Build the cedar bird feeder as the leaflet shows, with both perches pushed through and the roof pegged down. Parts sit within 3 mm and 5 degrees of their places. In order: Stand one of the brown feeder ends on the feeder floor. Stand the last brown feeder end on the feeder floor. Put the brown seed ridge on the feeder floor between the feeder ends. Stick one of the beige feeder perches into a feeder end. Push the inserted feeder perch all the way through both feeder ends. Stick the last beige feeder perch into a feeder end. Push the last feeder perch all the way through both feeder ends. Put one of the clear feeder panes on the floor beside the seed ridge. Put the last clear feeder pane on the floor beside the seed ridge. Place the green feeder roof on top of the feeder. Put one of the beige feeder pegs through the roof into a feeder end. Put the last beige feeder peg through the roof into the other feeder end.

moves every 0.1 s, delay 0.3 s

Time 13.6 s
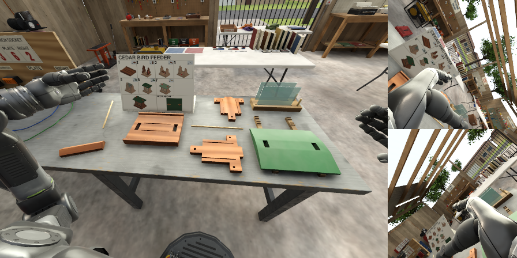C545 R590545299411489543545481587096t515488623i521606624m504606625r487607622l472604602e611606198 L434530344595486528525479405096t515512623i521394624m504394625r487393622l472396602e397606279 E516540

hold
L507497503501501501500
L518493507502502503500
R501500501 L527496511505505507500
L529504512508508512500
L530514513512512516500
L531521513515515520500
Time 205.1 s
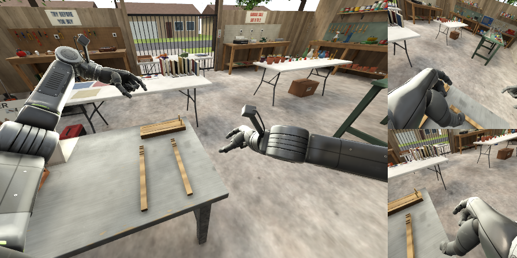C537 R529580344437573527544505590047t515505623i515589624m506544575r490540566l479539560e619547274 L444547385568565466459496409046t515495623i515412623m507457574r490460566l479461560e403548309 E510531

L527525519519507523500t501489494i501509498
L528526519520508524500t501490498i501505500
L529527519520508524500t501491500i501505500
L529528519519507523500t500497500i500501500
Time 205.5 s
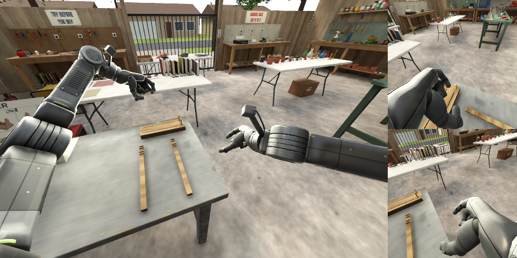C537 R529580344437573527544505589047t515505623i515589624m506544575r490540566l479539560e619547273 L452556392545587478451503413026t516482607i517426608m507457574r490460566l479461560e408548312 E510531

L528529518519507523500t499501499i500506498m500500499r500499499l500499499
L528529518520508523500t500504500i500502500m499500500r500499500e514505506
L527529517520508523500t500499500i500502500
L526530517520507523500t500497499i500503499
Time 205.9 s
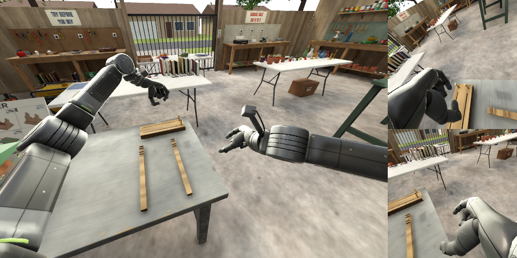C537 R529580344437573527544505589047t515505623i515589624m506544575r490540566l479539560e619547273 L463569402512599500439507421014t517473607i517431608m507457574r490460566l479461560e415549316 E510531

L526533516520507523500t501487496i502511495m500500497r500500498l500500498
L524533515519507522500t500498500i500500501m501500500r500501500l500500501
L520532513517506520500t501494499i501505499m501500499r500500499l500500499
L515531510513505516500t500504502i499494503m500500502r500500501l500500501
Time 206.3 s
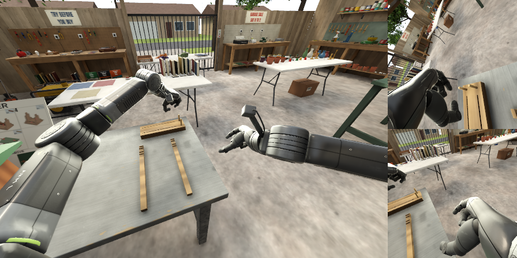C537 R529580344437573527544505590047t515505623i515589624m506544575r490540566l479539560e619547274 L472581411480594528429506430012t517473606i518435607m506457574r490459566l479460559e421552318 E510531

L510528506509504511500t500503501r500500501
L505518502505502505500
hold
hold
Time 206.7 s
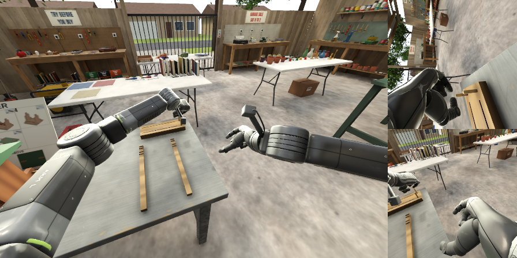C537 R529580344437573527544505589047t515505623i515589624m506544575r490540566l479539560e618547273 L479594417461578549422500437006t518468605i518438607m506457573r490460565l479460559e428558319 E510531

L499498499
L499500500
L499505501
L498511502
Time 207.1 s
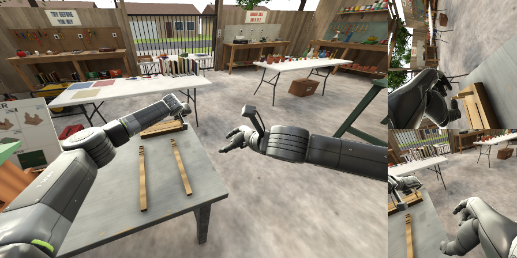C537 R529580344437573527544505590047t515505623i515589624m506544575r490540566l479539560e619547273 L480597417459576551422500438011t517471606i518434608m506457574r490460566l479460559e429561320 E510531

L498513501
L499510500
L500506499501500500500
hold
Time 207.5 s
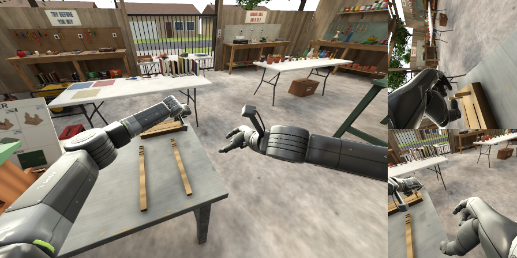C537 R529580344437573527544505590047t515505623i515589624m506544575r490540566l479539560e618547273 L480601418459576551422500438011t517471606i518434608m506457574r490460566l479460559e430562320 E510531

hold
Lt500497500i500503500
Lt500495500i500505500
hold
